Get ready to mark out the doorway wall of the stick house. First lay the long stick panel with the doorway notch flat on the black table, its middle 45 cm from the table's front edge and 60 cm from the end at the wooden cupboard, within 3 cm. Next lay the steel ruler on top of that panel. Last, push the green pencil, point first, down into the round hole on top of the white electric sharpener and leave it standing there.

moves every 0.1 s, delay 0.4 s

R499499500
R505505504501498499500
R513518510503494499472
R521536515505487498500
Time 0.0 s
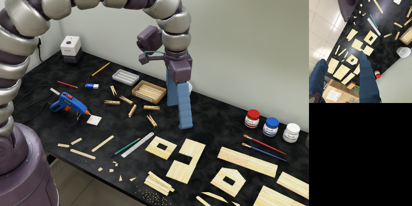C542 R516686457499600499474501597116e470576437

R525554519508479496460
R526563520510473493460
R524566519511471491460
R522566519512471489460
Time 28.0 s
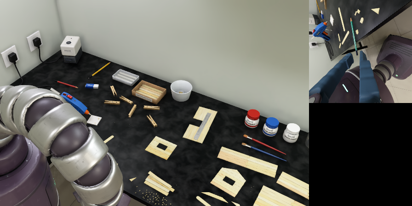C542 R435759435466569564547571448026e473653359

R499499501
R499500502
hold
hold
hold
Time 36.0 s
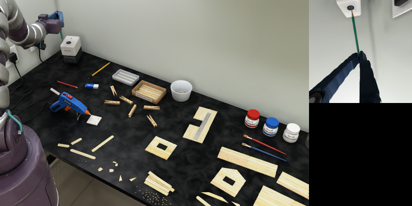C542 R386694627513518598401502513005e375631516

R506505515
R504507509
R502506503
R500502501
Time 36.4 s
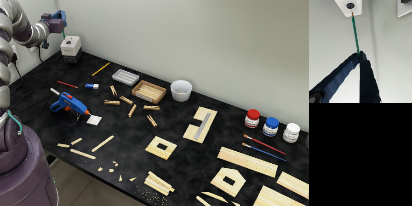C542 R388696633514517598401501514005e378635520

hold
hold
hold
hold
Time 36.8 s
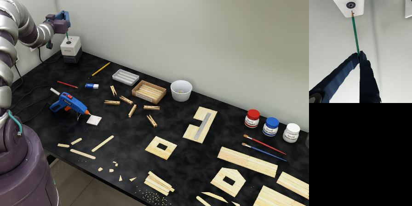C542 R390700638513516598401501513005e380641522

hold
R500497498
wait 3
R499501499
R499504500
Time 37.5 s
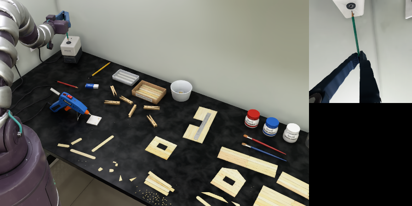C542 R390700638513516598401501513005e381641523

R499508500
R500511499
R500513498
R500512498
R500511498
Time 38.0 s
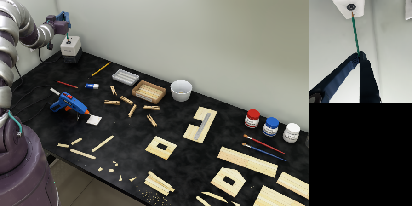C542 R390701638513516598401501513005e381642523

R500510499
R500508499
R500506499
hold
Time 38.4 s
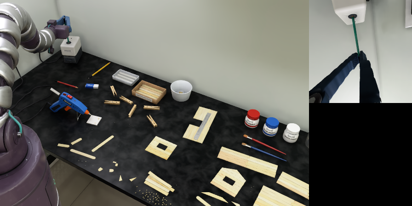C542 R390707638513516598401501513005e381648524

hold
hold
R500498498500500500517
hold
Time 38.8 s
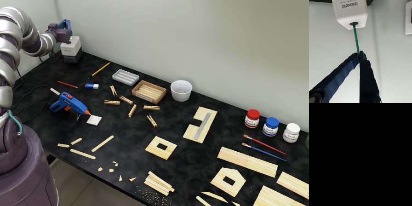C542 R390711638513516598401501513005e381652524

R499498499
hold
R498498498
R496498497
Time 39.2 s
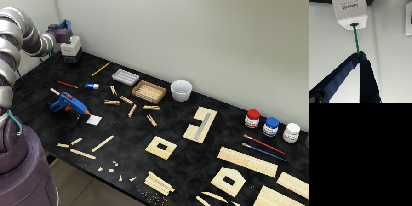C542 R390712638513516598401501513010e381652524

R495498492
R495497484
R495494474500500500503
R494491465
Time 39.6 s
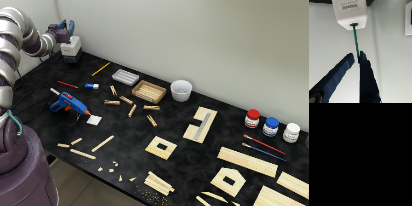C542 R390712638513516598401501513023e381652524

R493491456500501500534
R492492451
R493490455
R494493464
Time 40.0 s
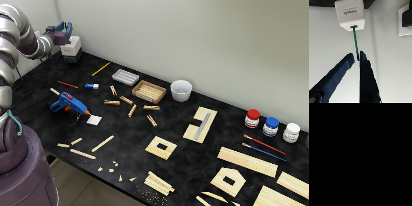C542 R388711631512516598401501512026e378648521

R496493478
R498497490
Re503502503
hold
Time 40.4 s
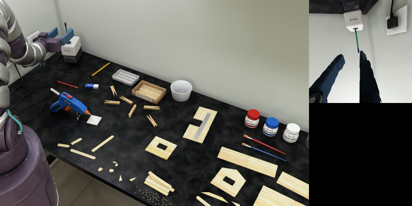C542 R385708613512517598401501512060e371639512

hold
hold
hold
hold
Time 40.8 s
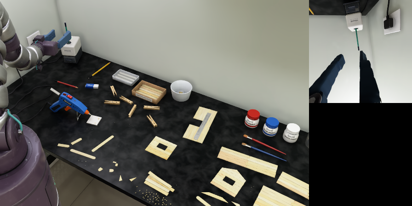C542 R384707605513516598401501513060e369638510

hold
hold
hold
hold
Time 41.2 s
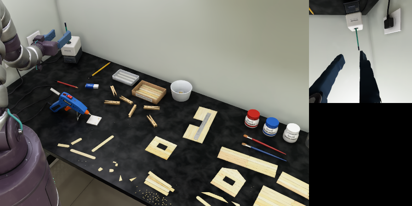C542 R384707605513516598401501513060e369638510

hold
hold
hold
hold
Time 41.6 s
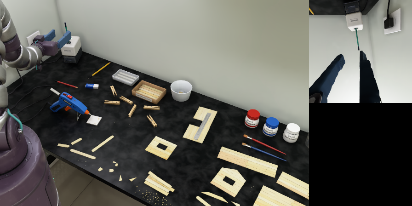C542 R384707605513516598401501513060e369638510

done
